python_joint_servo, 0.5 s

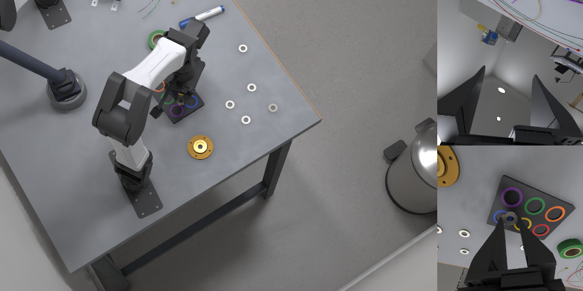R joints 35 0 121 56 91 -7, 255 -170 50, 6 3 -100, -67 74 -2, 23. L joints -48 -58 167 10 27 -8, 280 324 109, 93 -29 -22, 22 93 -30, 75. Camera 33 -789 1574, 16 29 -95, 89 -45 1
right.servo_j([0.618, -0.007, 2.106, 0.970, 1.581, -0.118])
right.gripper.move(0.023)
left.servo_j([-0.841, -1.015, 2.908, 0.183, 0.479, -0.146])
left.gripper.move(0.075)

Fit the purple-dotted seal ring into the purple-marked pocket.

right.servo_j([0.633, -0.067, 2.209, 0.931, 1.587, -0.080])
right.gripper.move(0.022)
